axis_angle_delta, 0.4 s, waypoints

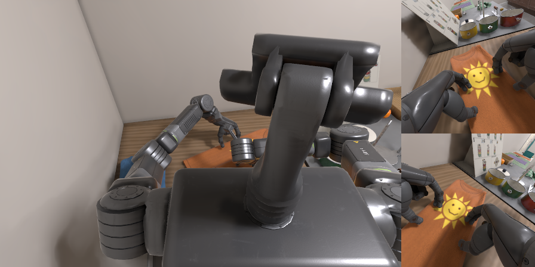R 430 -53 38, 23 24 -94, 52 -85 -8, 46, tips 15 17 124, 24 77 125, 6 78 125, -10 40 66, -21 39 60. L 531 1 38, -32 -5 -95, -42 90 9, 46, tips 15 -16 124, 23 -77 125, 6 -78 126, -10 -40 66, -22 -39 60. Base. Camera -160 79 764, 72 4 -69, 2 -100 -4

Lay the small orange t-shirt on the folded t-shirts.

right position: 0.0 0.0 -1.6; gripper: 4.6; thumb: 0.0 0.0 0.0; index: 0.0 0.0 0.0; middle: 0.0 0.0 0.0; little: 0.0 -0.1 0.0
left position: 0.0 0.0 -1.6; gripper: 4.6; thumb: 0.0 0.0 0.0; index: 0.0 0.0 0.0; middle: 0.0 0.1 0.0; ring: 0.0 0.0 0.0; little: 0.0 0.0 0.0
base: 0.0 0.0 0.0
